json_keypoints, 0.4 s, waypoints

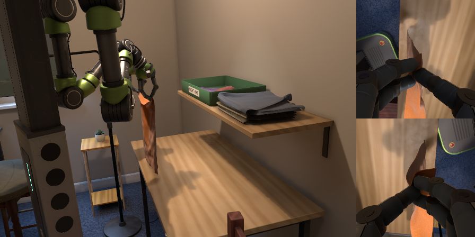R 373 26 411, 9 -3 -99, -96 27 -10, 0, tips 0 -3 146, 12 6 147, -12 2 146. L 435 241 411, 9 -4 -99, 92 -37 10, 0, tips 0 7 143, 12 -6 145, -12 -6 145. Base. Camera -324 -1125 670, 57 78 -27, 79 -61 -6
{"right": {"points": [361.4, 29.8, 530.9, 382.4, 23.1, 412.5, 363.3, 28.5, 410.5], "thumb": [0.0, -3.2, 145.5], "index": [11.5, 6.3, 147.1], "middle": [-11.5, 2.0, 146.2]}, "left": {"points": [423.7, 245.8, 530.2, 444.3, 237.4, 411.8, 425.8, 244.8, 409.8], "thumb": [0.0, 6.7, 142.7], "index": [11.5, -6.4, 144.9], "middle": [-11.5, -6.3, 145.0]}, "base": [0.0, 0.0, 0.000]}

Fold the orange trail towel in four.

{"right": {"points": [360.4, 28.4, 531.2, 381.3, 21.7, 412.8, 362.2, 27.1, 410.8], "thumb": [0.0, 10.4, 138.5], "index": [11.5, -5.1, 142.2], "middle": [-11.5, -6.9, 142.0]}, "left": {"points": [422.7, 244.4, 531.0, 443.2, 236.1, 412.7, 424.8, 243.5, 410.6], "thumb": [0.0, -0.1, 139.7], "index": [11.5, -0.9, 142.7], "middle": [-11.5, -0.5, 142.8]}, "base": [0.4, 0.4, 0.000]}
